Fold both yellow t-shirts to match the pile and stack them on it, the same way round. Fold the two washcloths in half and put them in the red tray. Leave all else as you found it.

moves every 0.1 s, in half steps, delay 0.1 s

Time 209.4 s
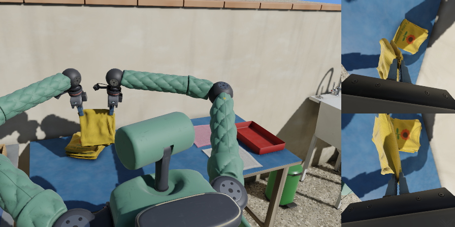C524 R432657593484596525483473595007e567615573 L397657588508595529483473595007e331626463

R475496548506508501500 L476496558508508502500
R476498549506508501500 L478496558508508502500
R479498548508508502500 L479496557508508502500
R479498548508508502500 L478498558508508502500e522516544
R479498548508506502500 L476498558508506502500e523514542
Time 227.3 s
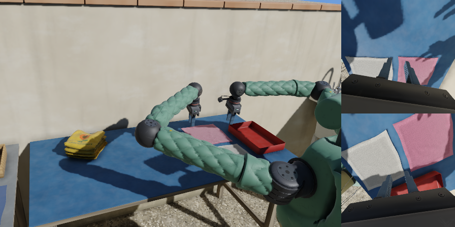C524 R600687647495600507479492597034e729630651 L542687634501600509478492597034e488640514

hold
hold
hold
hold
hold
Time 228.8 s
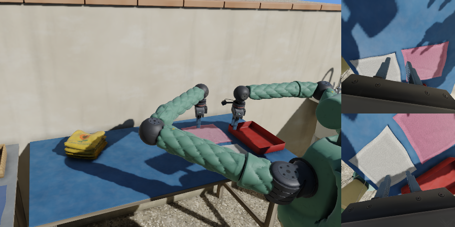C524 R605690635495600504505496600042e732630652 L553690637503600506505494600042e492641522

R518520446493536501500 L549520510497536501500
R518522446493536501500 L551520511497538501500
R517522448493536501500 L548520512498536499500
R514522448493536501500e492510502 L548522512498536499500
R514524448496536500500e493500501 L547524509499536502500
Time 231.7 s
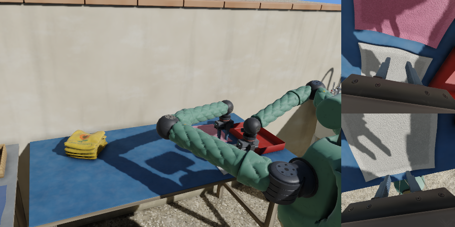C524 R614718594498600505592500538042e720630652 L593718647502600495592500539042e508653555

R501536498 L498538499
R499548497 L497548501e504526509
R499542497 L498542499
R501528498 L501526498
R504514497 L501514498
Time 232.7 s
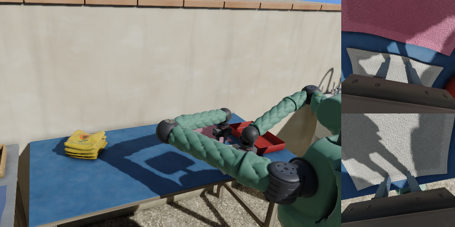C524 R614731594498600505592500538042e717638653 L592731647502600495592500539042e508659555

hold
hold
R503502499500500500490 L503502499500500500490
R503502499500500500490 L503502499500500500490
R503502499500500500490 L503502499500500500490
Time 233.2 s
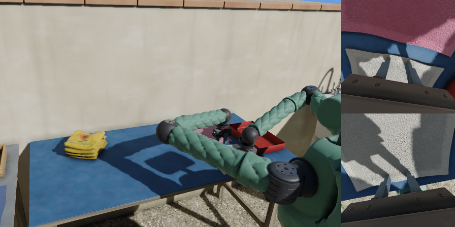C524 R614732594498600505592500539033e717639653 L592732647502600495592500539041e508659556

R503502499500500500490 L503502499500500500490
R503502499500500500490 L503500499500500500490
R503502499500500500490 L503502499500500500490
R503502499500500500490 L503502499500500500490
R504502497500500500493 L501500498500500500490
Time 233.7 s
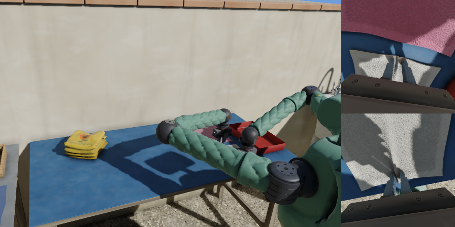C524 R614732594498600505592500539013e717639653 L592732647502600495592500539021e508659556

R504502497500500500493 L501502498500500500494
L503502499500500500494
L503500499499500502494
hold
R503502499500500500490
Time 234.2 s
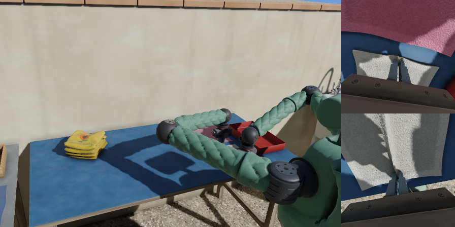C524 R614732594498600505592500539005e717639653 L592732647502600495592500539006e508659556

hold
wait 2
R504492497 L501492498
R504482497 L501482498
R501462498e506482497 L503462499
R501444498e510470494 L503444499
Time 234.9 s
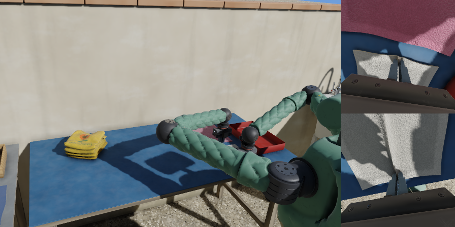C524 R614731594498600505592500539004e717638653 L592731647502600495592500539005e508659556

R502434496e513468493 L504432497e505472503
R504432497e514472494 L504430497e506472501
R503432499e514474494 L504432500e506474506
R502434501e514476494 L503432504e508476506
R502434505e521478495 L503432506e510476510
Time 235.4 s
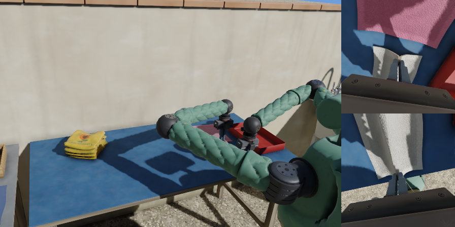C524 R614715593498600505592500539004e720628651 L592715647502600495592500539005e508651555

R501436512498500504500e527482496 L502434513499500502500e519476515
R502436522 L502436522498500504500
R503442529498502504500 L503442529497500505500
R502444535498500504500 L504444536
R503450540498500504500 L503450540500500504500
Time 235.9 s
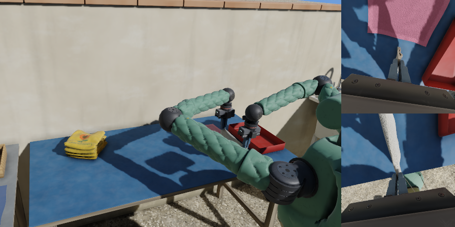C524 R614699598496600504592502538004e727621649 L592699651500600494592502538005e511642557

R506460548497500505500 L506460548499500506500e541480542
R511474556499500506500 L510472553499500506500
R519484558499500506500 L519482558499500506500
R522488557497500505500 L524488558499500506500
R524490556497500505500e554520501 L526490557499500506500
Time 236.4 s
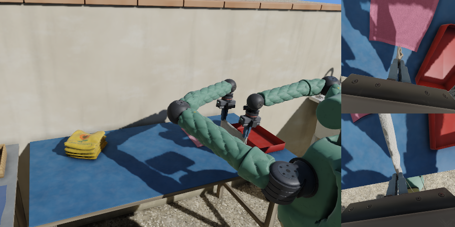C524 R616691611492600502592507538004e739622649 L594690664496600492592507538005e521637567

R527492555499500506500 L527492555497500505500
R532492555499500506500 L530492554
R533494554 L533494554500500504500e567502556
R532496551498500504500 L531496553500500504500e566502551
R528496545 L527496546500500504500
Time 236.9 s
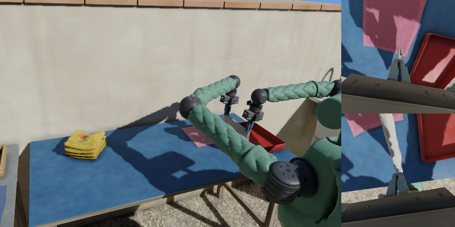C524 R623689626487599500592512538004e754626648 L601689679492599490592512538005e535636579

R522498535 L521498534
R512498520499500502500 L512496520501500503500
R502496508 L504496509
L502496501
hold
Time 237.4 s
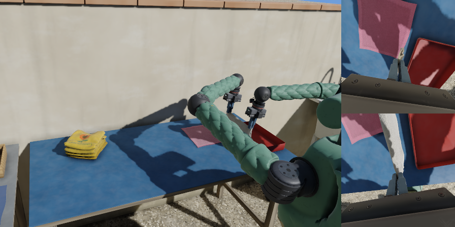C524 R628689635486599499591514538004e761629647 L606689688489599489591514538005e545636586

hold
R499498497
hold
R497498496 L497498496
R496498495 L496498495
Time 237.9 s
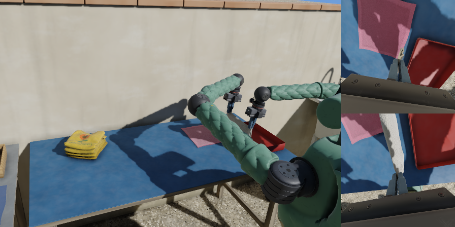C524 R628689635486599499591514538004e761629647 L607689688489599490591514538005e545636586

hold
hold
hold
hold
hold
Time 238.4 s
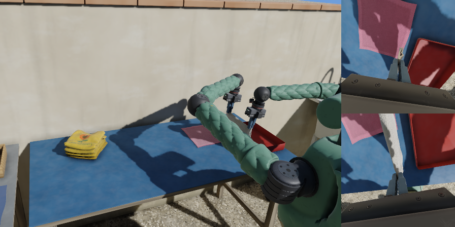C524 R628689635486599499591514538004e761629648 L606689688489599490591514538005e544636586

hold
R504496500 L504494500
R512494504501500503500 L512494504
R526490511 L526492511
R536490517 L536490517499500502500
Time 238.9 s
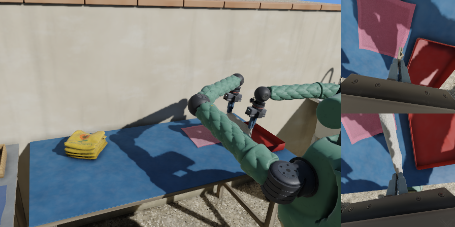C524 R629689635485599499591514538004e763630647 L607689688489599490591514538005e546636587

R542490523499500502500 L543490521498500504500e561502535
R543492521498500504500 L543492521e560502532
R542494520 L542494520501500503500
R542498518498502504500e543518487 L542496520500500504500
R535512514498500504500e540522489 L537510515
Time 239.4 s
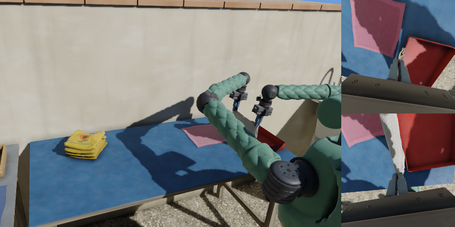C524 R640688641483599499591516538004e775633644 L618688694487599489591516538005e557635593

R530526512497500505500e536530492 L530526512500502504500
R525538509497500505500 L523540508499500506500
R520542506497500505500 L520544506497500505500
R518546505499500506500 L516544504496500507500
R516544504498500508500 L516542504498500508500e548528525
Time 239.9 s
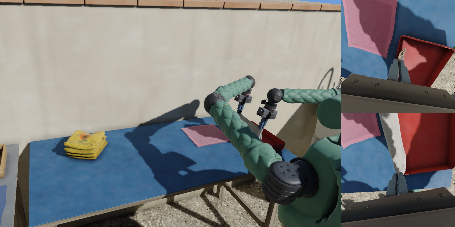C524 R648695645479598497590521537004e785639641 L626695698483598487590521538005e566639598

R520540504497500510500 L520540506497500510500e555526525
R524536506494500511500 L526536507497500510500e561528526
R529534509494500511500 L531534510497500510500
R532532512496500512500 L533530511496500512500
R534530513496500512500 L532530512496500512500
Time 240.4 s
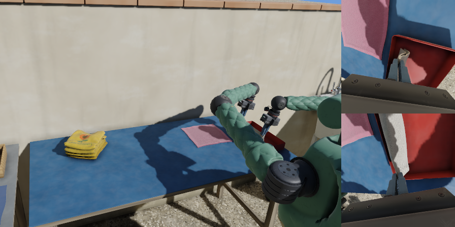C524 R655707647470595493588530537004e798650636 L633707701474595484588530537005e580644603

R532530512497500510500 L533530511497500510500
R531530510495500509500 L531532510498500508500
R531532510495500509500 L531532510498500508500
R532532512496500507500 L533532511498500508500
R534532513498500508500e529522479 L535532512496502507500
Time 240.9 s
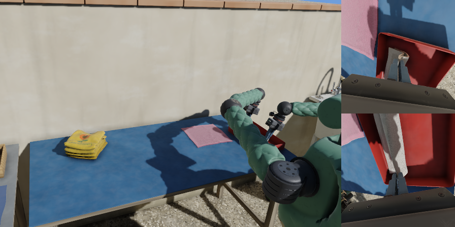C524 R663715651463592490585538536004e806656631 L641715704467592481585538536005e592649607

R533532511498500508500 L533532511496502507500
R533532511498500508500 L533530511498500508500
R531530510497500505500 L531530510
R528528511 L529528509500500504500
R521520507499500502500 L520520506
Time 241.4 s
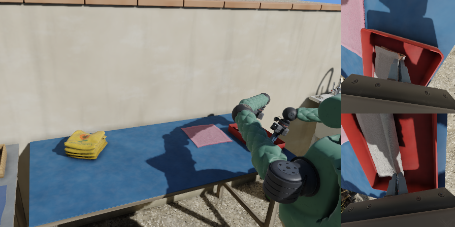C524 R672724654457589488583544535004e815661625 L650724708461590478583544534005e608657610

R514512503 L515512501
R507504499 L503504499
hold
hold
hold
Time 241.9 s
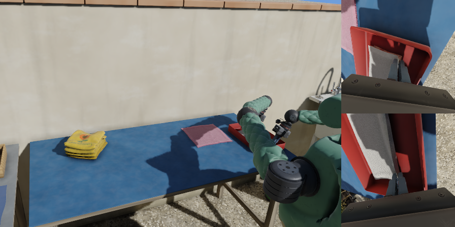C524 R675728656456589488582545534004e818663623 L653728709460589478582545534005e615660610

hold
R501496498500500500522 L500496496500500500521
R501494498 L500494496
R499492497
R499492497 L499492497
R504486500 L504486497501500498500
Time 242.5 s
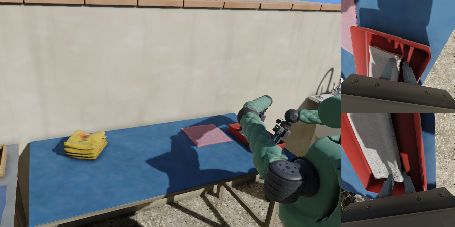C524 R676727656456589487582545534026e818663623 L654727709460589478582545534026e615660610

R512478504501500498500 L509476500502500496500
R516460504504500493500 L515460501501500494500e547498498
R516444504506500489500e496478503 L517446502504500488500e536488501
R502434501509500482500 L504436500508500481500e494478499
R486432497510502476500 L485432494510500476500
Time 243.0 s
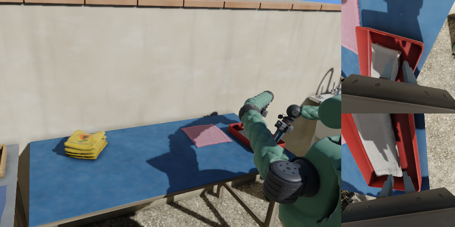C524 R679719658461592490585540536026e819660621 L657719711465592480585540535026e616656610

R469438490511500474500 L467438489509498475500
R459444487510500478500 L459444487506498476500
R456452485509500482500 L456452485507500479500
R456460485508500484500e435466540 L456460485507500483500
R464472487507500488500e447470531 L465470486504500488500
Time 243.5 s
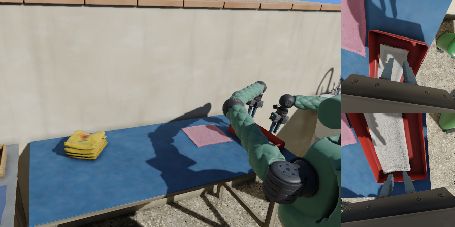C524 R670705656480598499591519538026e806650631 L648705709485598487591519537026e593647607

R473480490504500493500 L474480489502500492500
R489492494 L488492493
L497494496
hold
hold
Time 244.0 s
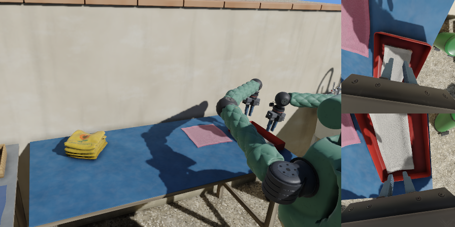C524 R666702654484599501591514538026e799645635 L644702708489599488592514538026e584645605

R497496496501500498500
hold
L497496496
L497496496
hold
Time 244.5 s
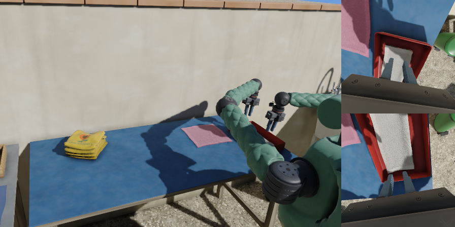C524 R666702654485599501591514538026e798644635 L644702707489599488591514538026e584645605

hold
hold
R486496497500500500516 L486498497501500498516e510506503
R472496497501500498500 L472498497502500496500
R448496500502500496500 L447496497501500494500
R428498500505500496500 L431498497501500494500
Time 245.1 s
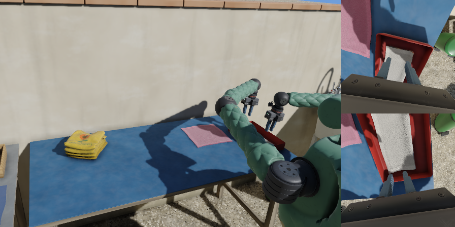C524 R663702654485599501591513538036e796643637 L641701707490599489592513538042e581644604

R416498500506500494500 L416496500501498494500
R416496500506500494500e404486540 L416496500502500492500e466516491
R418496501506500494500e402486534 L416496500502500492500e466514491
R415494502506502494500e401488533 L416494500501500494500e472518489
R415496502506500494500e398492530 L416496500499500493500e475524491
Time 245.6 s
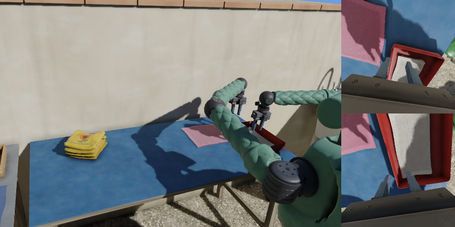C524 R643702655491599505592507538042e774639646 L621702708497599490592507538042e566646599

R414496504505500496500e398494525 L415498502500500491500e475522491
R414498504505500496500e398496521 L414498504502500492500e479520493
R414498504505500496500 L416498505501500494500e487520495
R413502506505500498500 L414504504
R415510507504500500500 L414510504
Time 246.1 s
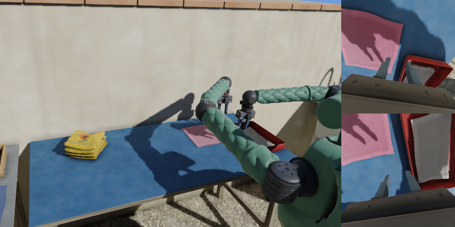C524 R620702657496600509592501538042e748635651 L599702710503599490592501538042e555648594

R419522507 L420522505498500499500
R421530508502500501500 L421528508
R423536509504500502500e415528507 L423536509498500499500e521534511
R424540507e415528502 L424540507e521534516
R428542507504500502500 L429540505498500499500e531538519
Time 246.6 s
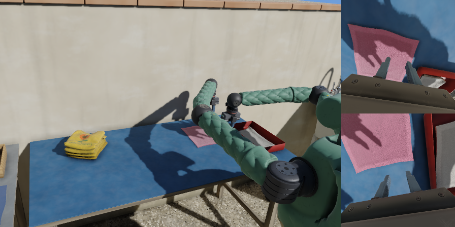C524 R599709660496599511592500538042e727638654 L577709713505599488592500538042e551653593

R437542507 L436540505
R452530506 L452530504
R470518502 L470520502
R488506501
R499498497502500501500 L499498497
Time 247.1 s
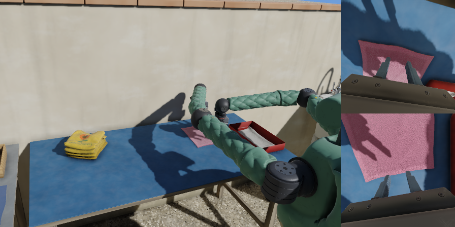C524 R584718662495599512592500538042e712643654 L562718715506599487592500538042e552658594

hold
R501496498
hold
hold
R503496499
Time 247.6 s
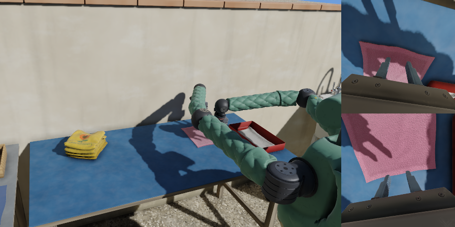C524 R584719662495599513592500538042e712643654 L562718715505599487592500538042e552659594

R503496499
R503496499
hold
L500496496
hold
R501502498 L500502496
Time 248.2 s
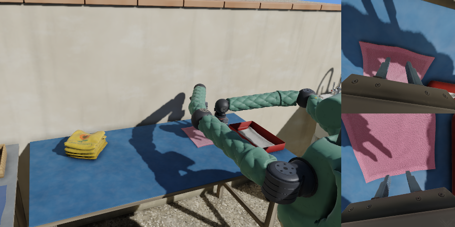C524 R584718662495599513592500538042e712643654 L562718715505599487592500538042e552659594

R499510497502500501500 L499510497
R496526498 L496526495
R495544497504500502500 L493542496
R496548498504500502500e483532502 L491548495
R496536498504500502500 L495536497
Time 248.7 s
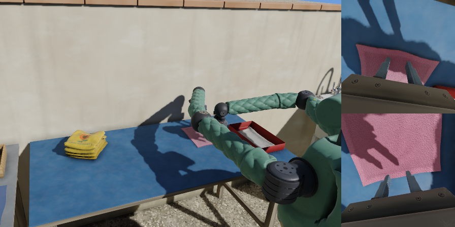C524 R583726662494599515592500538042e711647654 L561725715505599487592500538042e552662594

R499518497 L497518496500500500500
R500510496502500501500 L500508496
R501504498 L501506494
R501506498 L502506496
R501506498 L502506496
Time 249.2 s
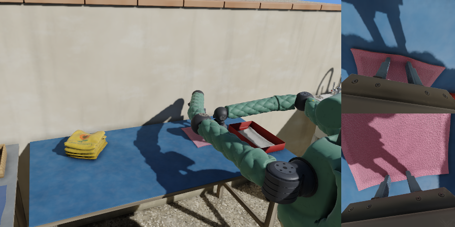C524 R583731662493598516592500538042e711649654 L560730715505599487592500538042e552665594

R501506498 L502506496
R501502498
R501502498
hold
hold
